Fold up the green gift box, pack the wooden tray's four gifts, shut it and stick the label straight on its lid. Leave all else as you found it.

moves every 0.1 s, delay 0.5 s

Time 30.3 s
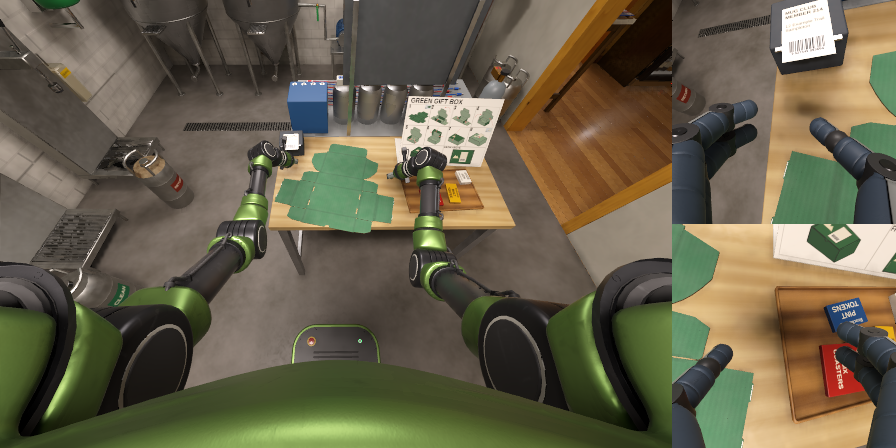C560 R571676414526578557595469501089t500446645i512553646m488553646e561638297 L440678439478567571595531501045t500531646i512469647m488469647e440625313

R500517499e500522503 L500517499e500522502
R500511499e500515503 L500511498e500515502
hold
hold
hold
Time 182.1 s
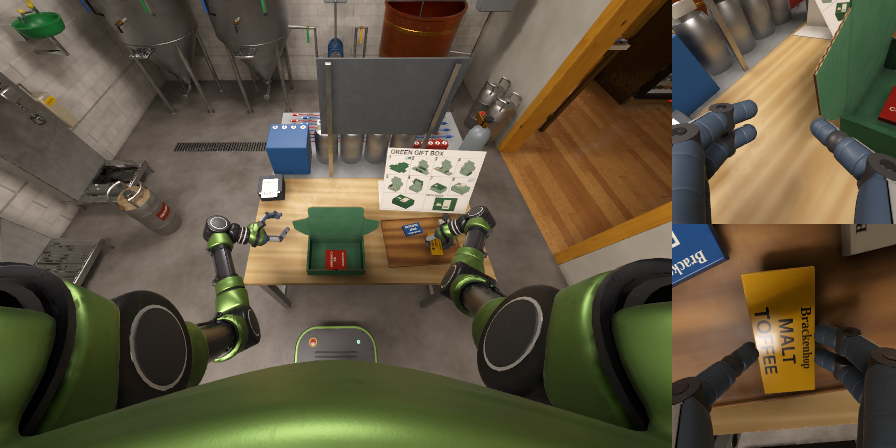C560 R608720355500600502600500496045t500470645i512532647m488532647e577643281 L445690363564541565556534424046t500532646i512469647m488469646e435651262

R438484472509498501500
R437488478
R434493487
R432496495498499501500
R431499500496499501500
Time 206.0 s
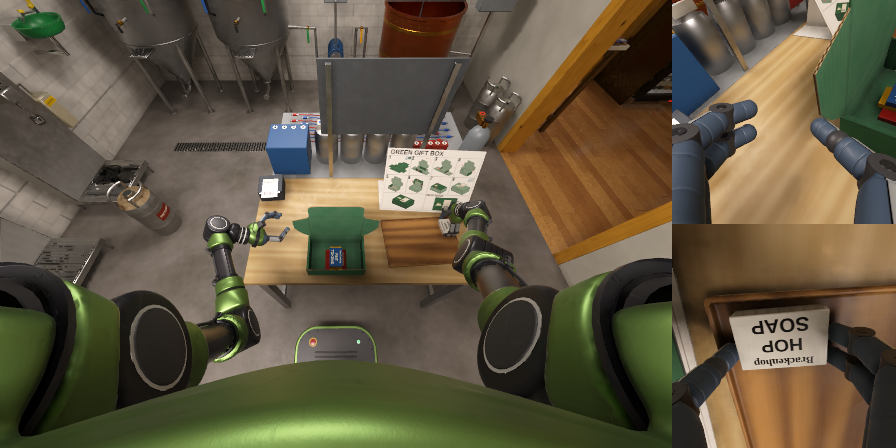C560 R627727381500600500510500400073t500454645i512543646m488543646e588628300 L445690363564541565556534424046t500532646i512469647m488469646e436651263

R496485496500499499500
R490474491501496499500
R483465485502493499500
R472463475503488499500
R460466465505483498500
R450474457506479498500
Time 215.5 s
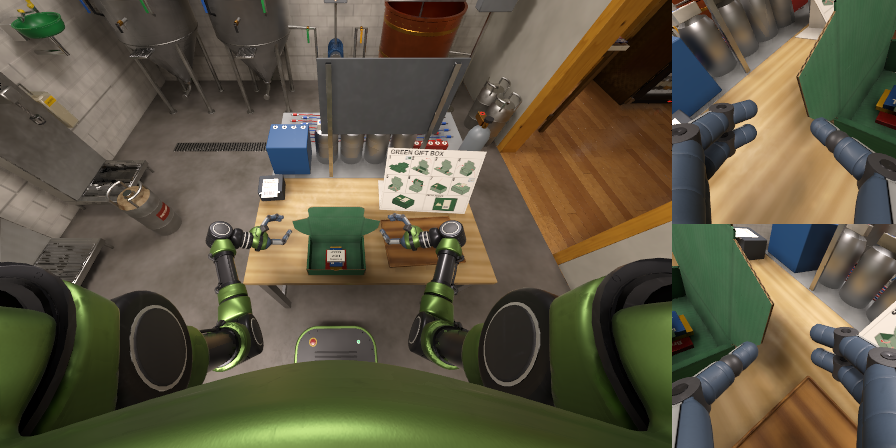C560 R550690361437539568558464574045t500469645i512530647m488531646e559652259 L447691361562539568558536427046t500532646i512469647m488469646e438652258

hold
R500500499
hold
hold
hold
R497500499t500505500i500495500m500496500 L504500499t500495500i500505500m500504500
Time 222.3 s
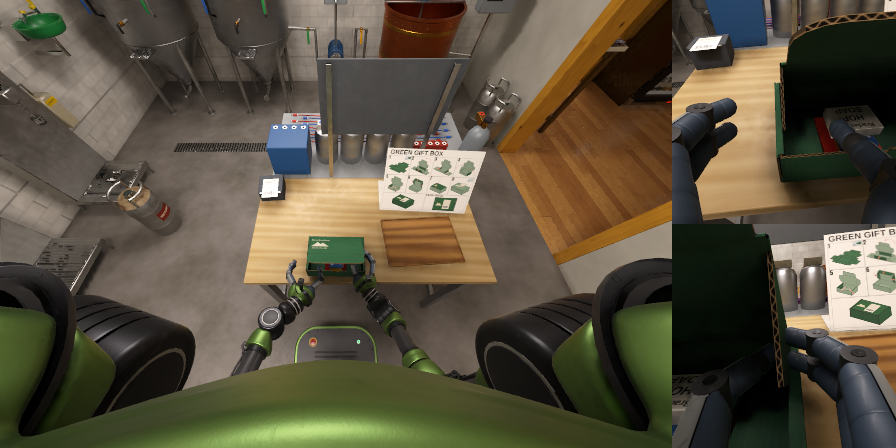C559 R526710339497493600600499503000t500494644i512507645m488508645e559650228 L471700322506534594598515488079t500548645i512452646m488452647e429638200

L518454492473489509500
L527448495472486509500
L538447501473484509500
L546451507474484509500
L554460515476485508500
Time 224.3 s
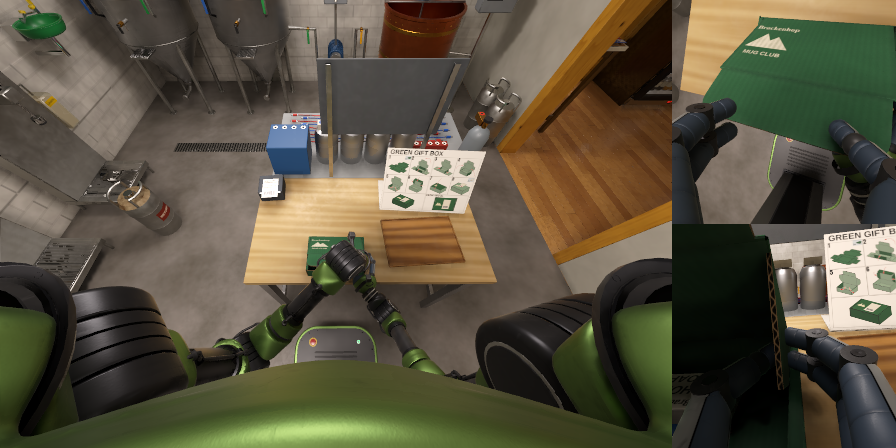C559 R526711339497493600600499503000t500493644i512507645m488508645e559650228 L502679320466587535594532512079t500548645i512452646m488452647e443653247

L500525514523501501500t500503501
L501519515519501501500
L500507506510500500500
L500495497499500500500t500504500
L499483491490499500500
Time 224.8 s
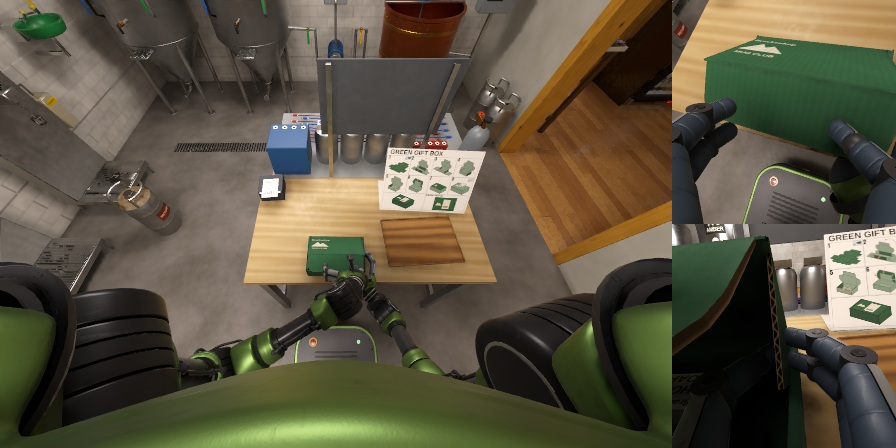C559 R526710339497493600600499503000t500493644i512507645m488508645e559650228 L502691319467571562594525522079t500548645i512452646m488452647e429651240

L500476490486499501500t500504500
L500480493488499501500
L500489496493500501500
L500496499
hold
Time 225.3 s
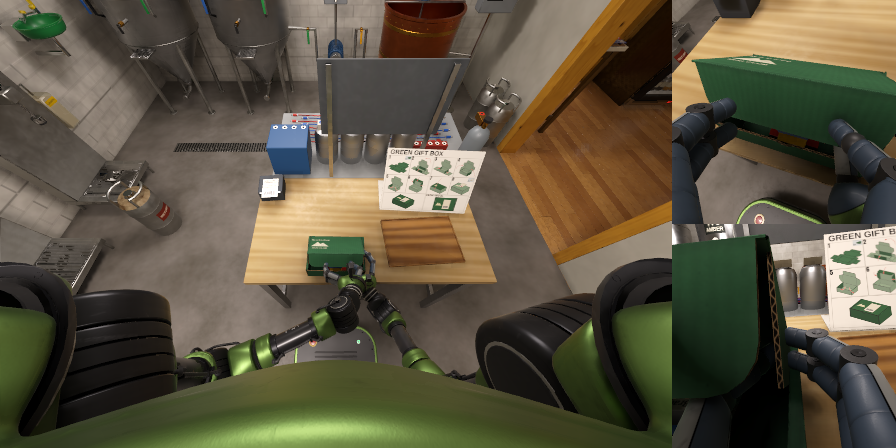C559 R526710339497493600600499503000t500493644i512507645m488508645e559650228 L502694321467559574595521525079t500548646i512452646m488452647e426651240

Lt500500499
hold
Lt500499499
Lt500499500
L500501501
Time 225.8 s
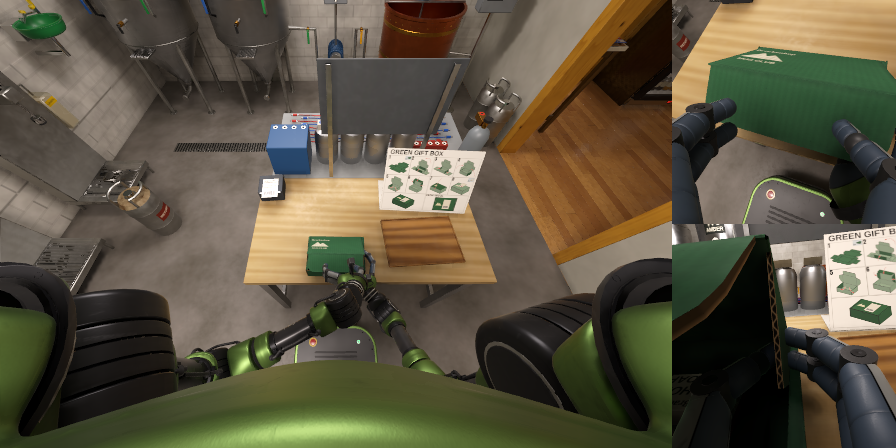C559 R526710339497493600600499503000t500493644i512507645m488508645e559650228 L502689318467567566594525522082t500551646i512452646m488452647e427651240

Lt500499500
hold
Lt500498501
hold
hold
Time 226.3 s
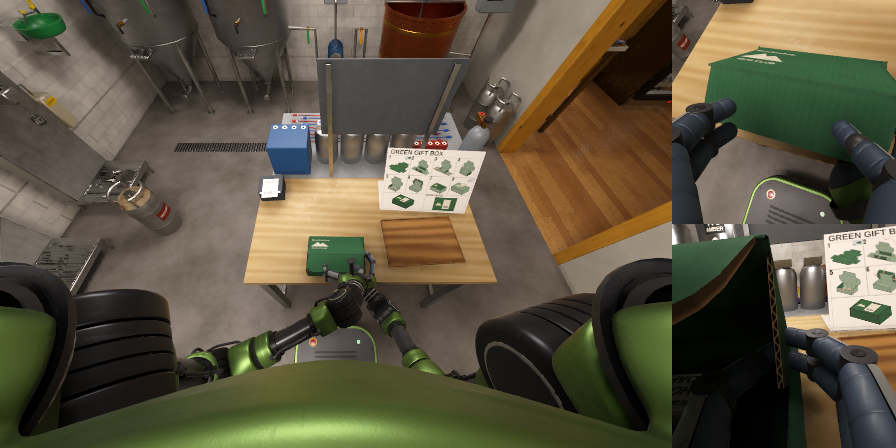C559 R526710339497493600600499503000t500493644i512507645m488508645e559650228 L502688318467567566594525522082t500551645i512452646m488452647e427651240

hold
R501501500t500510495i500491496m500493497 L497498504499508502500
R501498500t500499500i500499500m500499500 L495497508498516503500
R500497501t500499500i500501500m500502500 L495497510496522504500
R500496500t500498500i500503500m500503500 L496497511496524505500
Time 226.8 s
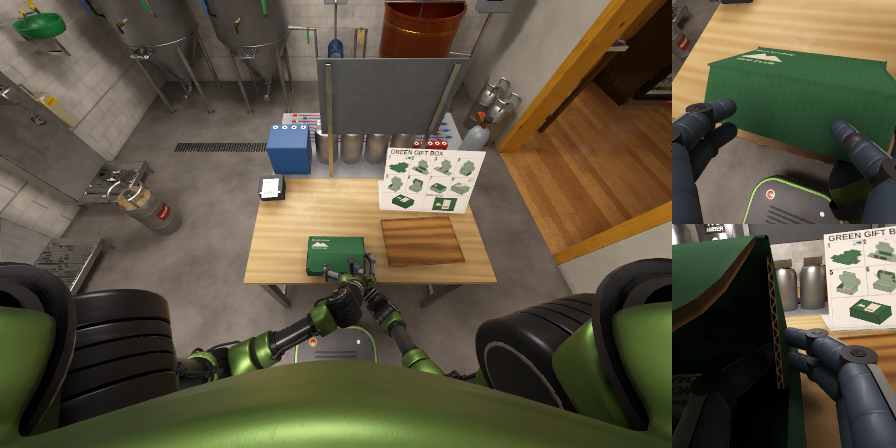C559 R526710339497493600600499503000t500493644i512507645m488508645e559650228 L502689318467567566594525522080t500549646i512452646m488452647e427651240

R500497494t500497500i500504500m500504500 L498497510496525505500
R501497485t500491500i500509500m500509500 L499497510497525505500
R502498470497501498500t500482501i500517501m500517501 L501498510497525505500
R503496460493501496500t500476501i500524501m500524501 L502498510497525505500t500500499
R506493461486501491500t500472501i500527501m500527501 L502498510497525505500
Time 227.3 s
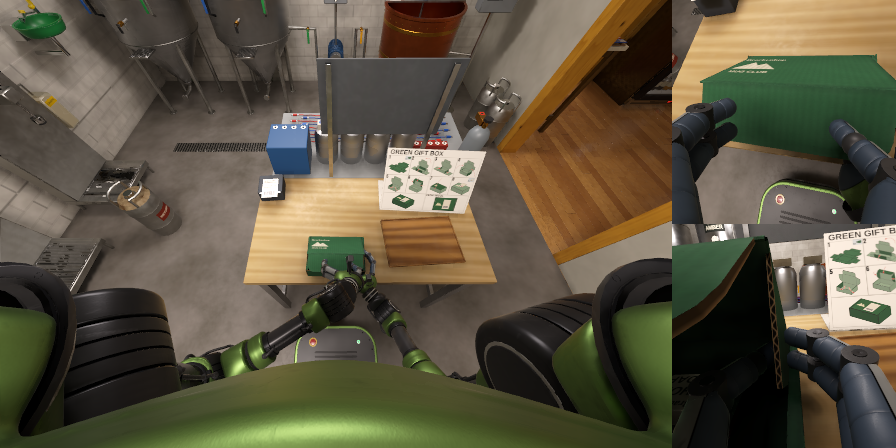C560 R526710339497494600600499503001t500491644i512509645m488509646e559650226 L501688320476569569596528505080t500549646i512452646m488452647e424650236

R508490470480501488500t500477500i500523500m500523500 L503498510497525505500
R509488481479502487500i500515500 L503498509497522504500t500501500
R508489488482502489500 L503499507497518503500
R507490491485502490500t500497500 L502499506498514503500
R506492493486502491500 L502499505498512503500t500501500
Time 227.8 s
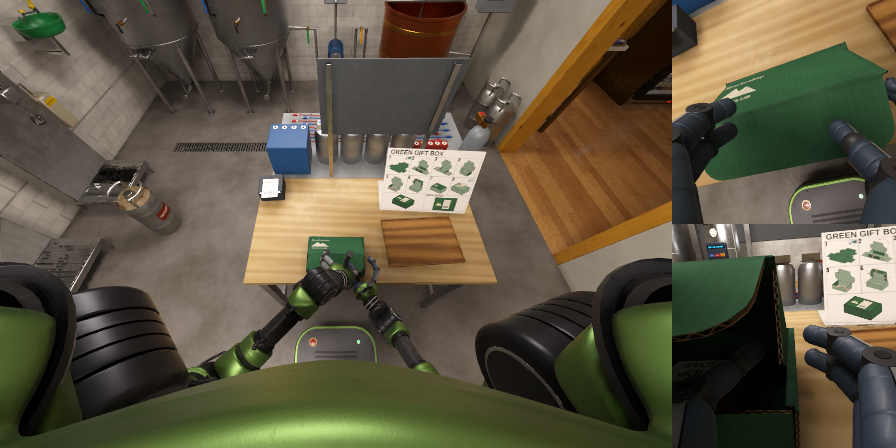C560 R526709328498502600600495502050t500466646i512533646m488533647e566646215 L502687325498572570588535467079t500548645i512452646m488452647e427650231

R507493495487503492500 L501500504499508502500
R508493498488504494500 L501500502499505501500
R509493500488505495500
R508493501488506495500
R509494502486507494500
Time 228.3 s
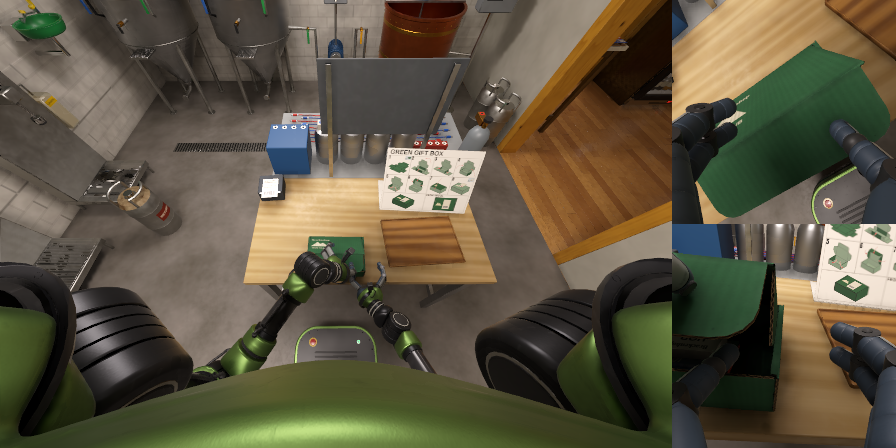C559 R529705322502528596598479504079t500451646i512547646m488548646e572639202 L503686328512574566574537444080t500549645i512452646m488452647e432651232

R513493503483508493500
R518492506479511492500 Lt500500501
R524492516475512494500
R528492529473513498500
R529493544472511504500
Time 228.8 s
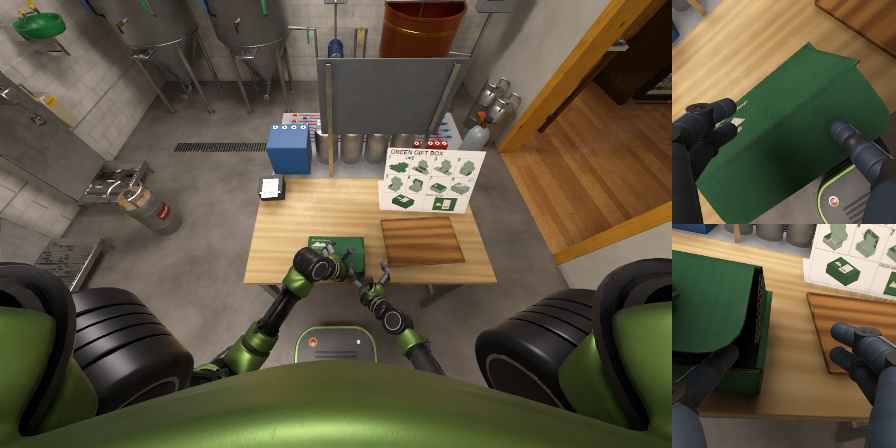C559 R532703321510543590596472503080t500451646i512547646m488548646e575637200 L503686328515575565572537441080t500549645i512452646m488452647e433651233

R527495556474509510500
R520497566479506514500
R512501570484504517500
R502506570487502518500 Lt500500499
R493511567489502517500
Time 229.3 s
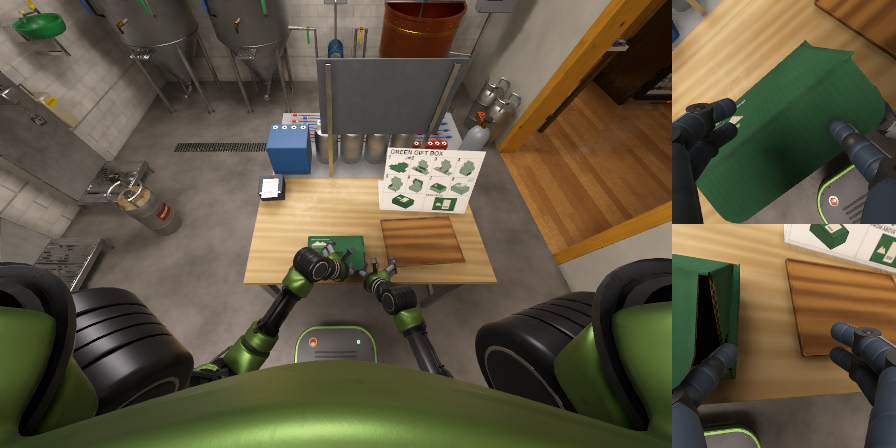C559 R541701329524569568595468499080t500451646i512547646m488548646e563643208 L503686328515575565572537441080t500549646i512452646m488452647e433651234

R480518558490501515500
R467524546492501512500
R455529526495500508500
R448531508 Lt500499500
R458524497
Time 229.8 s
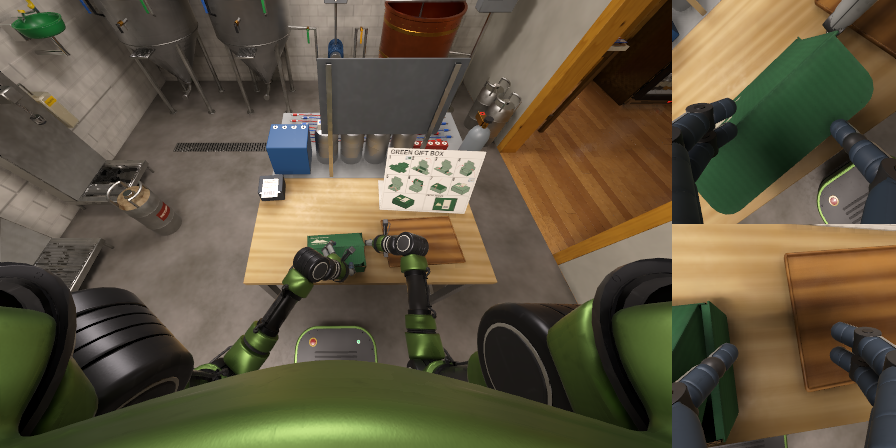C560 R546702353512587549599487499080t500451646i512548646m488548646e554652235 L503687328515575564571537441081t500550646i512452646m488452647e433651233

hold
hold
L500500499t500499501
hold
R499501497
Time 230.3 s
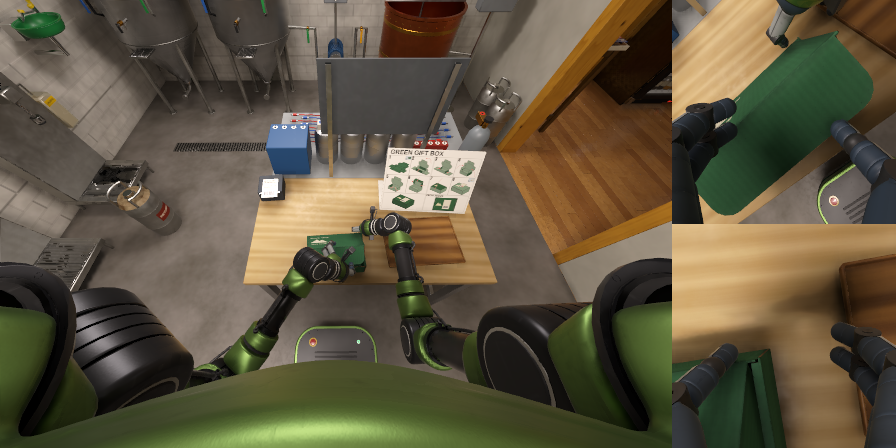C560 R530713367501592540600500499080t500451646i512548646m488548646e553652258 L503687328515575564571537441081t500550645i512452646m488452647e433651232

Rt500498500
hold
L500500501499502501500
L502500503496506504500
L504499506494511506500
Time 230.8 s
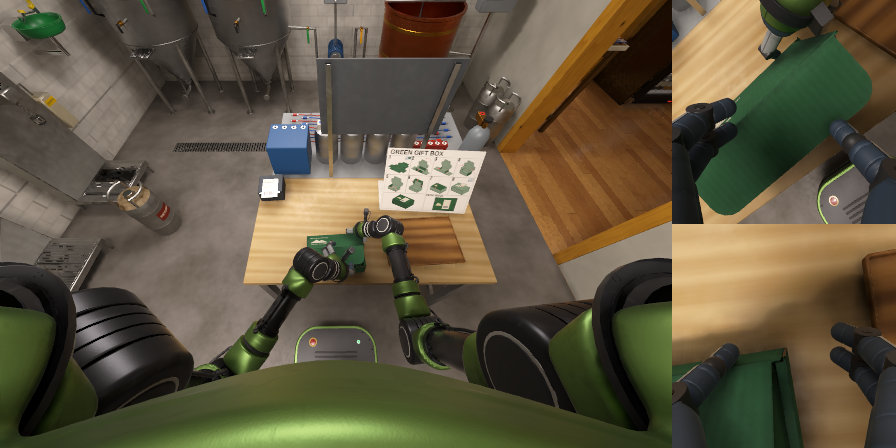C560 R526715367500591541600501499079t500452646i512548646m488548646e553652259 L503687328515575564571537441080t500549646i512452646m488452647e433651233

Rt500498499 L505499507492515507500
L506499507491517508500t500499499
L506500507490517508500
Rt500498500 L505501506489516507500
L503503506487513502500
L501504504487508496500
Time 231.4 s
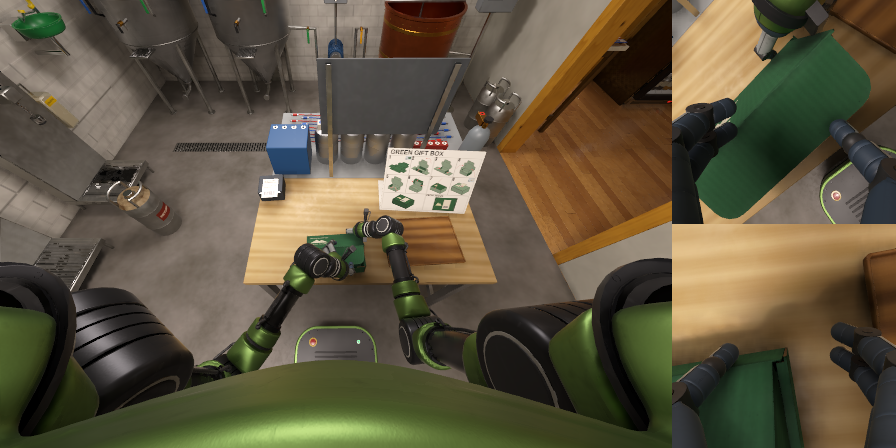C560 R526715367500591541600501499079t500451646i512548646m488548646e553652259 L504687329516578560565537434080t500549646i512452646m488452647e437652238

L499504503489503491500t500501500
L498504501492498488500
L497504500495494487500t500501501
L498505500497490487500
Rt500500501 L498506500499487488500
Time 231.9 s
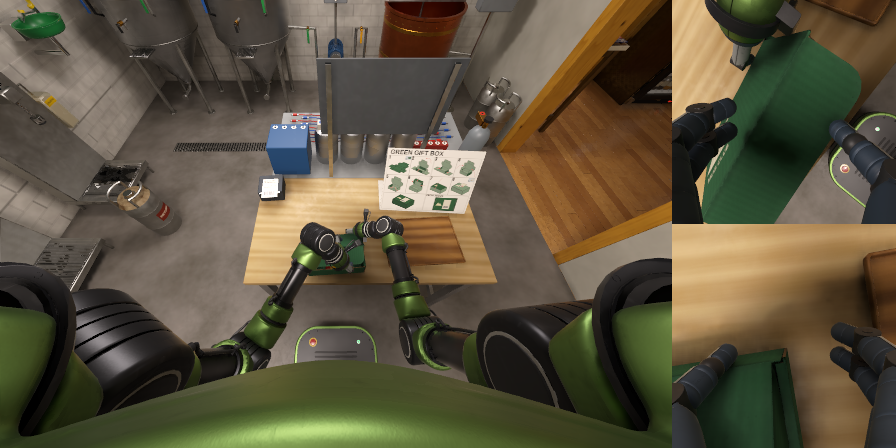C560 R526715366500591541600500499080t500450645i512548646m488548646e553652258 L506687331521587545546531417079t500548645i512452646m488452647e444653248

L500507501502485492500
L502510501505485499500
L503510501507488504500m500501500
L502508501t500499500
hold
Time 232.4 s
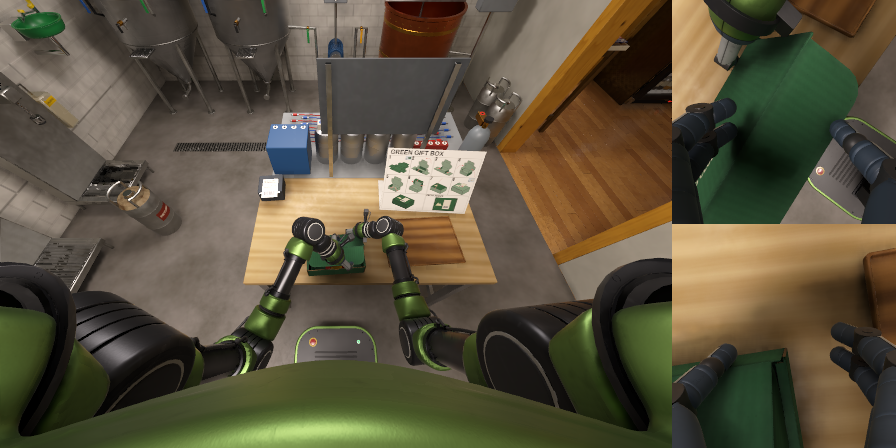C560 R526715366500591541600500499080t500450645i512548646m488548646e553652258 L506689332534587535553513416081t500549646i512452646m488452647e444653248

Rt500500499 Lt500498500
L500501500501499500500
hold
hold
L500504500504497503500t500498500
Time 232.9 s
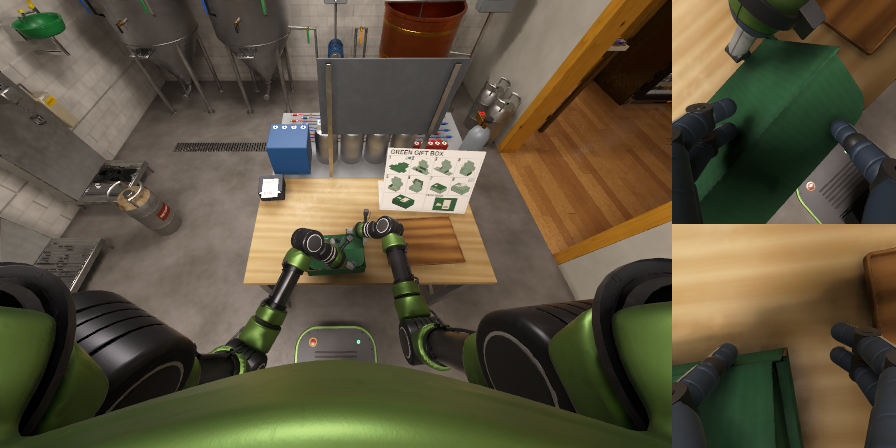C560 R526715367500591541600501499080t500450646i512548646m488548646e553652259 L507693333528584546566517427081t500550646i512452646m488452646e442653243

L500508500508494506500
L499511501511491506500
L498511502511489505500t500498500m500501501
L498510502511488504500
Rt500501501 L498509502510488503500
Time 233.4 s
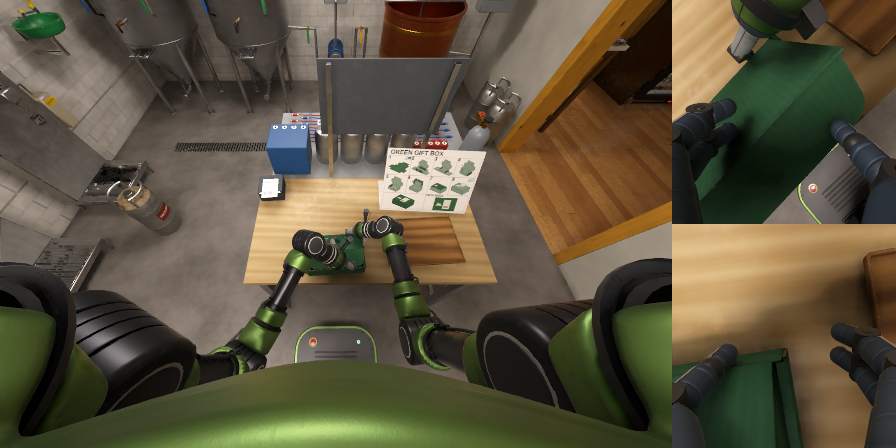C560 R526715367500591541600501499080t500451645i512548646m488548646e553652258 L507693333528584547567518428081t500550646i512452646m488452646e441653243

L498509500509490503500t500497500
L498508499507492503500
L499509497506494503500m500501500
L499509497505495503500
L500510496505496503500t500496500
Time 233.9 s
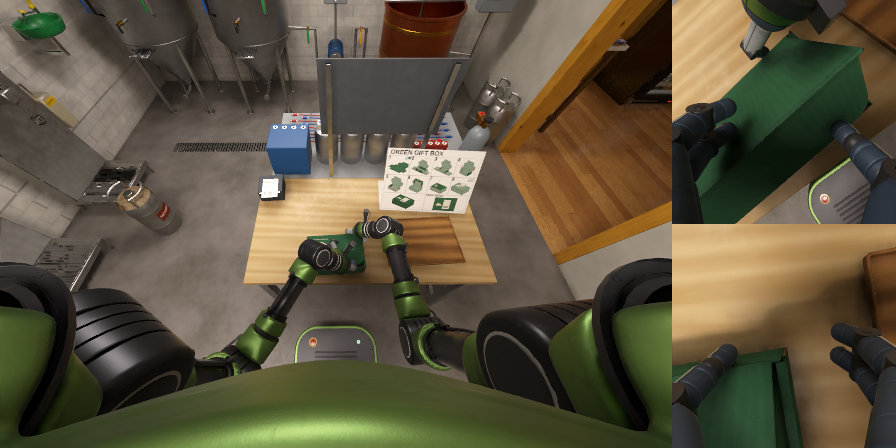C560 R526715367500591541600500499080t500451645i512548646m488548646e553652259 L506696334516579559573531439081t500550645i512452646m488452647e438652239

L499510496504496504500
L500510495504496504500m500501499
L499511496504496504500
Rt500501499 L499511495504497503500t500496501
L499510495502498502500
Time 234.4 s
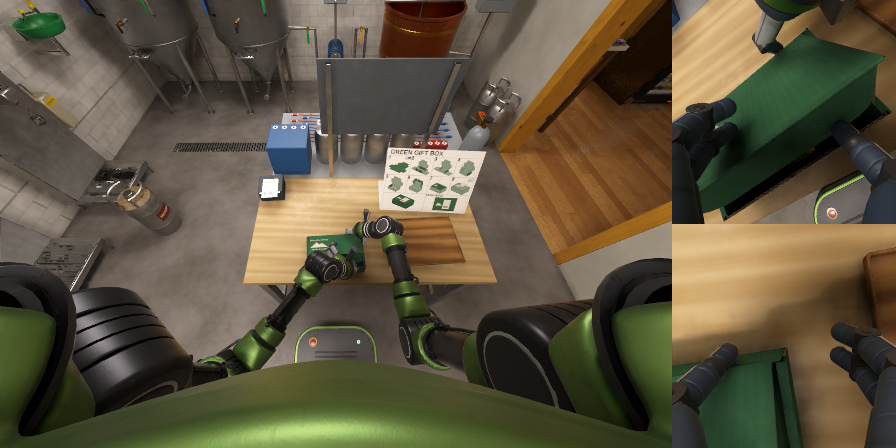C560 R526715367500591541600501499080t500451646i512548646m488548646e553652259 L506699334506573568577540450081t500550645i512452646m488452647e435652237

L498508494497501498500
L498506492492504493500
L496505492487502489500
L496506493484497486500
L495507494481492483500m500504501
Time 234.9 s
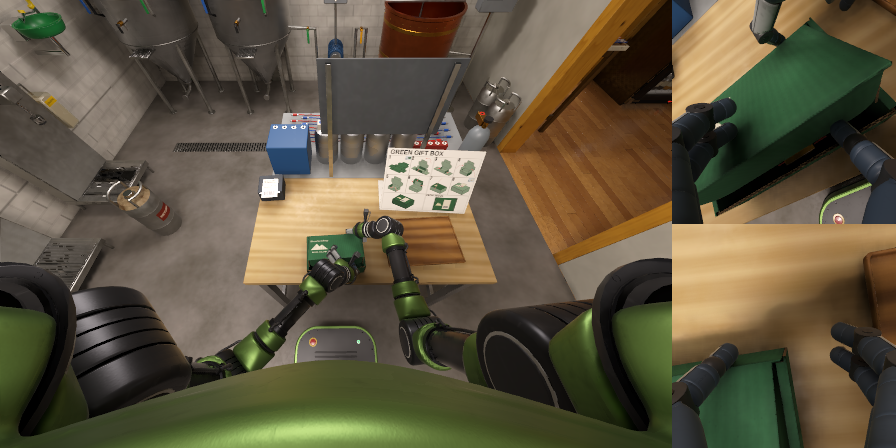C560 R526715367500591541600501499080t500451646i512548646m488548646e553652258 L506703332499569572577547456080t500549645i512452646m488452646e434652237

Rt500500501 L495509496480489482500t500499500
L495509497480490482500t500502500
L496508498483492484500
L497506498488495487500t500503499
R500500499 L499504499493498491500
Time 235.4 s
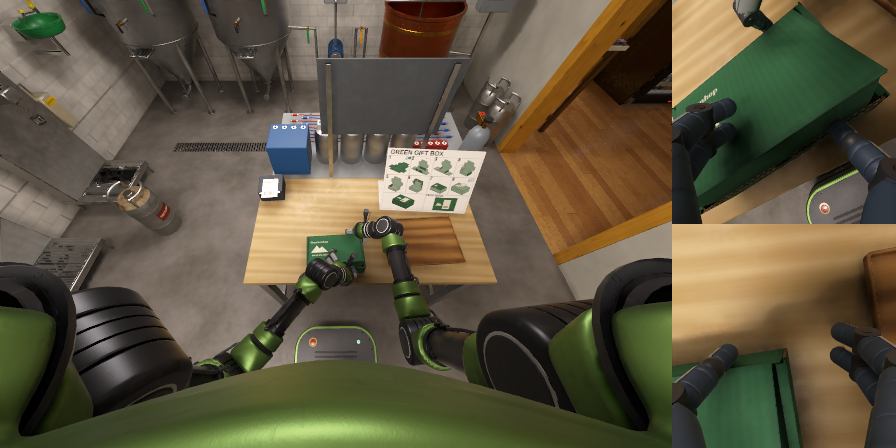C560 R526715366500591541600500499079t500451645i512548646m488548646e553652258 L505706330507577564579534450079t500547646i512452646m488451646e434652235

hold
L500501499
L500502499
hold
hold
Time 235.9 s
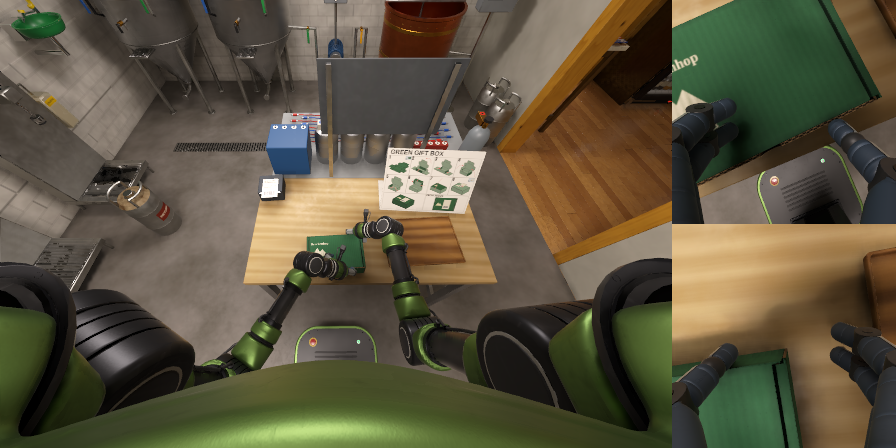C560 R526715366500591541600500499080t500451646i512548646m488548646e553652258 L504710328520588544590501456079t500549646i512452646m488453647e437652235

R497498505500496500500 L500495499t500491500i500509500m500509500
R494494510500492500500 L500488499t500487500i500512500m500512500
R495480510 L500479499t500487500i500512500m500512500
R499468505499495498500 L498474503501500500500t500488500i500512500m500512500
R505465493495499493500 L489480522507499503500t500488500i500512500m500512500
R509470482491502486500 L478489543515499507500t500488500i500512500m500512500
R513474475488505482500 L468496559520499510500t500496500i500504500m500503500
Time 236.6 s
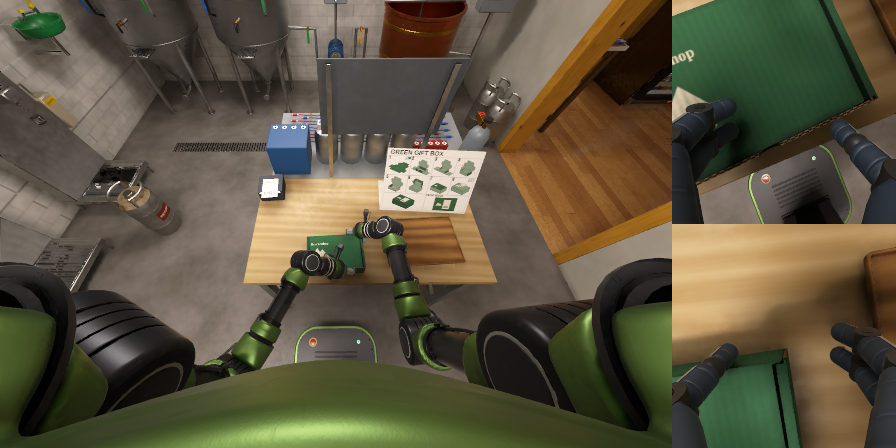C560 R526715367500591541600500500080t500451646i512548646m488548646e553652259 L504710328522588542590498456077t500548645i512453646m488454647e438652235

R516476475488508480500 L461499566523499513500t500494499i500505499m500505499
R513482482491507485500 L456499566523500515500t500498500i500503500m500503500
L452499564523501517500t500496500i500504500m500505500
L448499561523502519500t500498500i500502500m500502500
R501498498 L445500558522502520500t500489497i500508498m500508498
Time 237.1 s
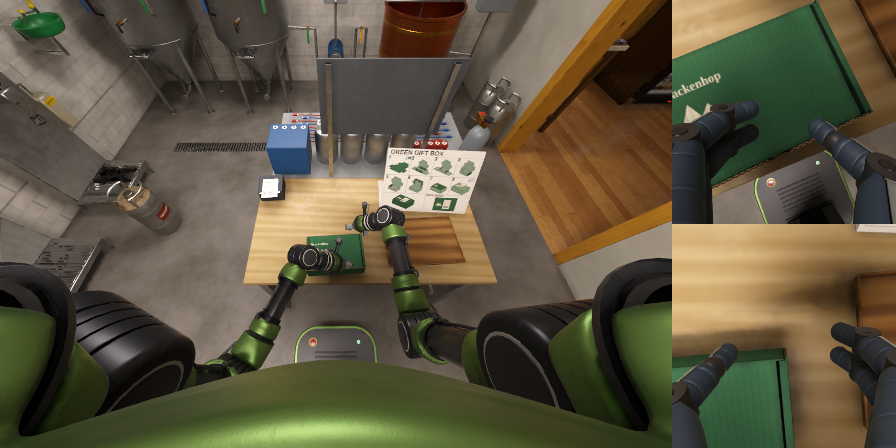C560 R527704366506594535600492505080t500451646i512548646m488548646e552652261 L500702337519584550590506457035t500526645i512474646m488474647e440652238

L442501556521503523500t500499500i500501500m500502500
L440503553520505525500t500494499i500505499m500506499
L436505550519506527500t500505502i500498501m500497501
L434506547518507529500
L432508542516508531500
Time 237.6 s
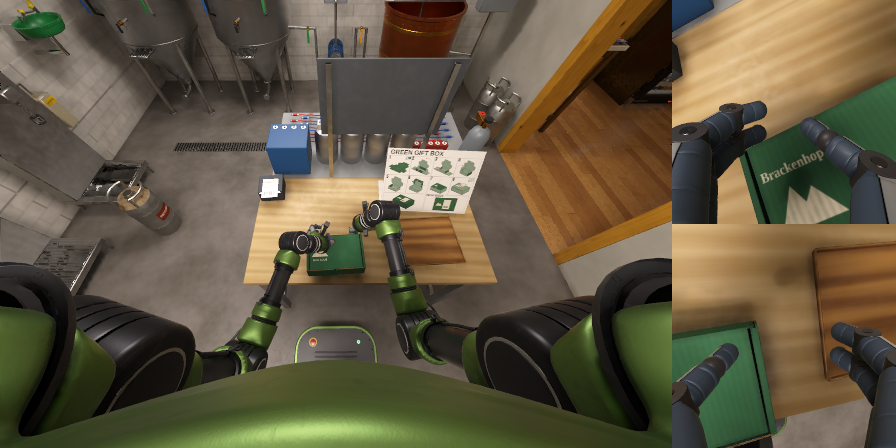C560 R531699360523594525597477500080t500451646i512548646m488548646e551652261 L481702364504567575585538462027t500522645i512478646m488478646e443653246

L432510537514509532500
L432513532512510533500
L433515527509511533500
L434518522507512534500
L439518517504511532500
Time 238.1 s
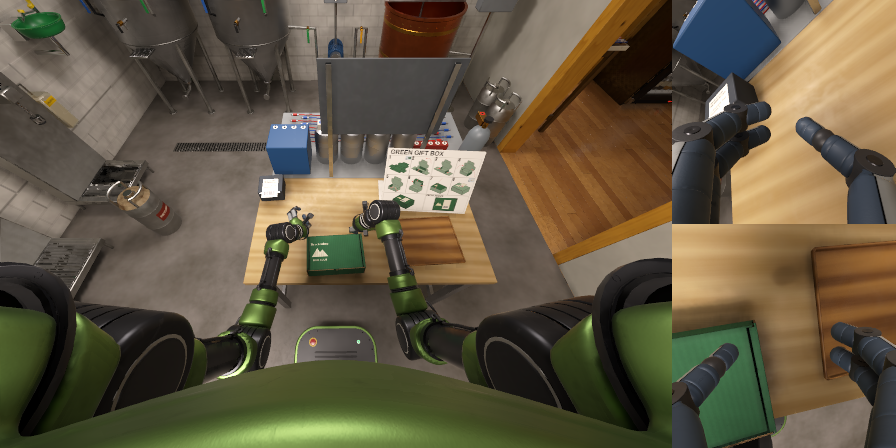C560 R531699360523594525597476500080t500451646i512548646m488548646e551652261 L455703386491542590562573472024t500521645i512480646m488480646e444652257

L457514510502508523500
L477507504501504513500
hold
L498500499
hold
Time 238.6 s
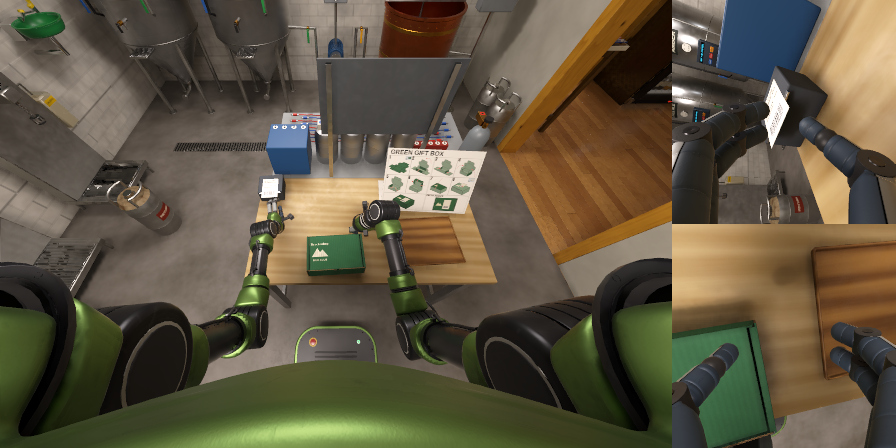C560 R531699360523594525597476500080t500451646i512548646m488548646e551652261 L430708398490525596523595478026t500522645i512479646m488479646e441651266

hold
hold
hold
hold
L501498499
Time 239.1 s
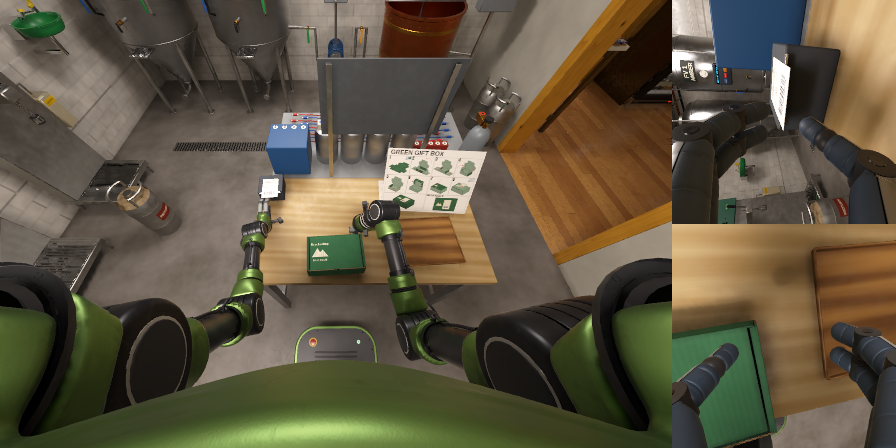C560 R531699360523594525597476500080t500451646i512548646m488548646e552652261 L419712401492521598502598479026t500522645i512479646m488479646e439649272

hold
L501498498
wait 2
L500499499
hold
L501500502
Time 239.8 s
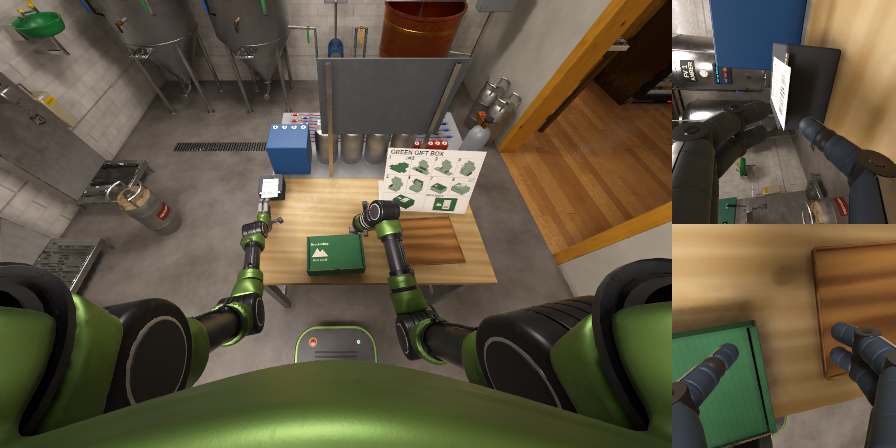C560 R531699360523594525597476500080t500451646i512548646m488548646e551652261 L419712401492521598502598479026t500522645i512479646m488479646e439649272

L504502508
L505503515
L503505521
L500505523
L499504523
L499502519
L499501514
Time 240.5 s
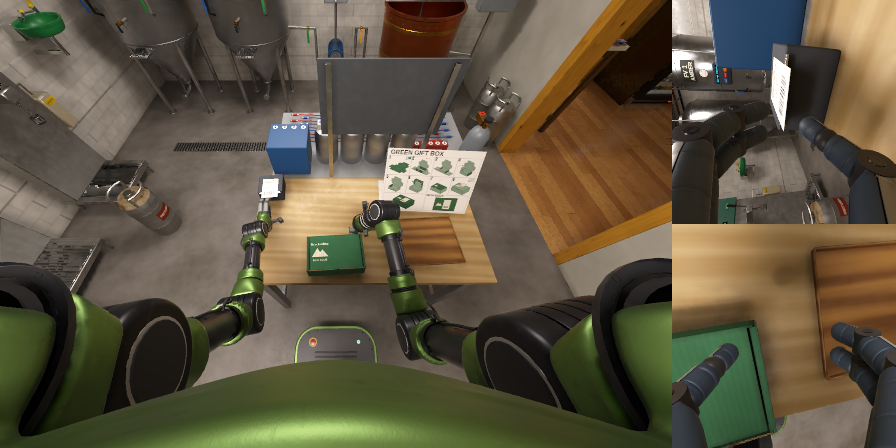C560 R531699360523594525597476500080t500451646i512548646m488548646e552652261 L419712402492521598502598479026t500522645i512479646m488479646e439649273

L500499510
L500499506
hold
hold
hold
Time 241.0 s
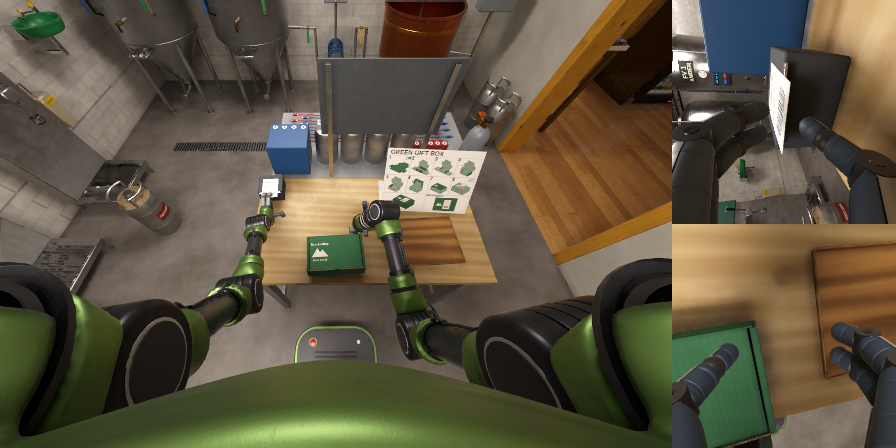C560 R531699360523594525597476500080t500451646i512548646m488548646e552652261 L420714411492521598502598480026t500522645i512479646m488479646e437645284

L500498500t500496500i500503500m500504500
Lt500495500i500504500
L500496500498500500500t500495500m500505500
L501493500496500500500t500495500i500504500m500505500
L501488500494500500500t500495500i500504500m500505500
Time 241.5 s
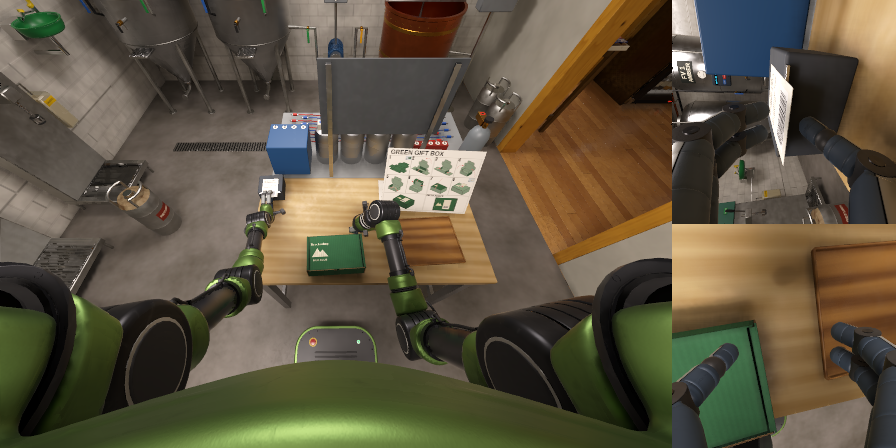C560 R531699360523594525597476500080t500451646i512548646m488548646e552652261 L419714414492521598502598479026t500522645i512479646m488479646e436643288

L500484501492500499500t500495500i500504500m500505500
L500480502489500499500t500495500i500504500m500505500
L500476504487500499500t500495500i500504500m500505500
L500474507485500499500t500495500i500504500m500505500
L500472509484500499500t500495500i500504500m500505500
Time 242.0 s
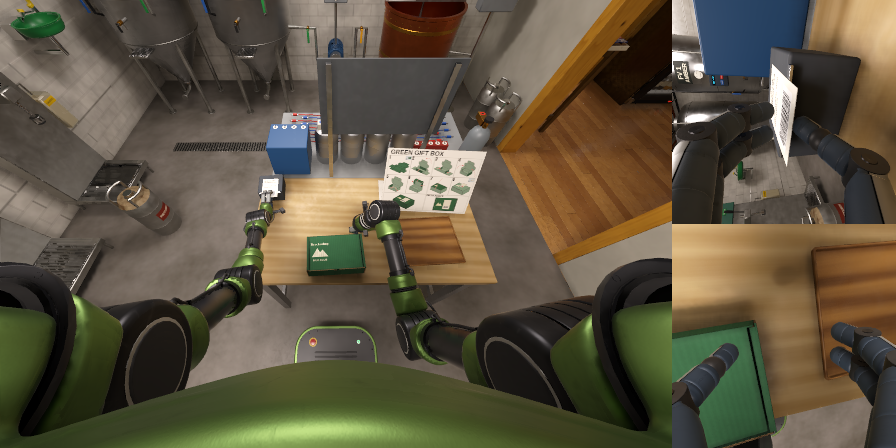C560 R531699360523594525597476500080t500451646i512548646m488548646e552652261 L419713414492524597502597476013t500515646i512484646m488485647e437643288

L499469507488500499500t500496500i500504500m500505500
L500467503i500504500
L500466500i500504500
L503467496t500497499i500501500m500503499
L516476484t500491496i500505498m500507497
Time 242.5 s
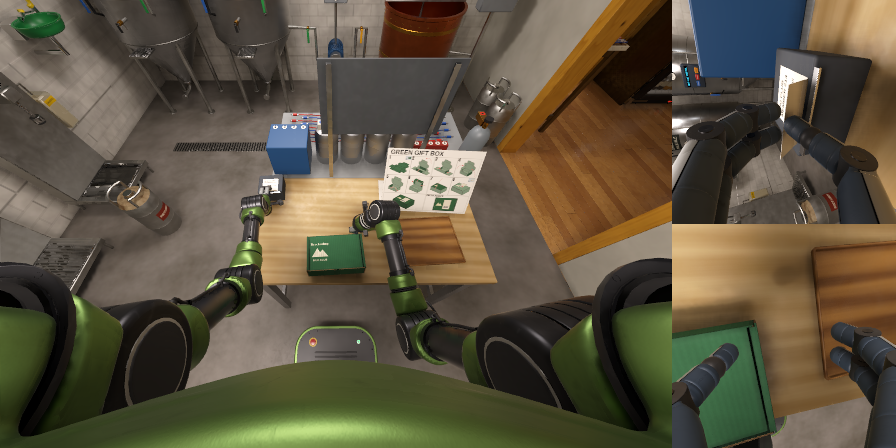C560 R531699360523594525597476500080t500451646i512548646m488548646e552652261 L419705416493539592503592461001t500508646i512489646m488492647e437643289

L532485471t500486493i500509496m500511495
L545493461t500487493i500509496m500511495
L551495456t500494497i500504498m500506497
L552496455t500499500i500500499m500502499
L551497455t500501500i500499500m500501499
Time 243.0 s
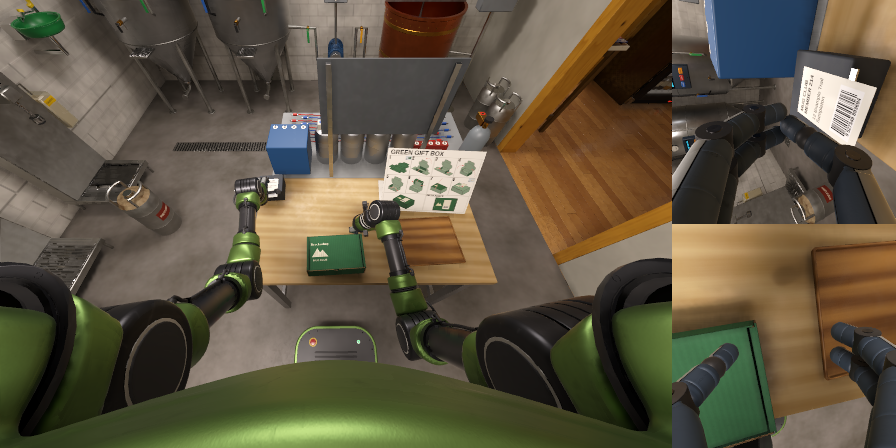C560 R531699359523594525597476500080t500451646i512548646m488548646e552652261 L421691416493547588504588453000t500504645i512494646m488496647e437642290

L551497455
L551497455m500502499
L551497455500501500500t500499499i500501500
L551497455
L551497455
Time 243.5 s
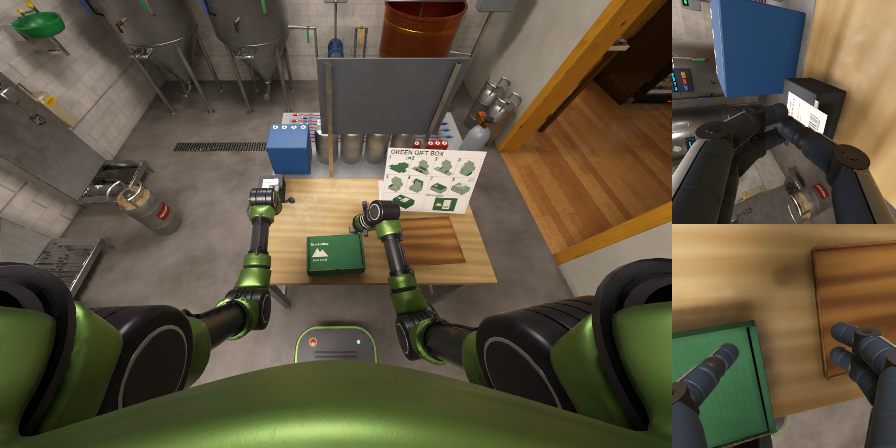C560 R531699360523594525597476500080t500451646i512548646m488548646e551652261 L438689401493547588504588453000t500503645i512494646m488496646e442648275

L551497455
L551497455
L551497455
L551497455
L550497455
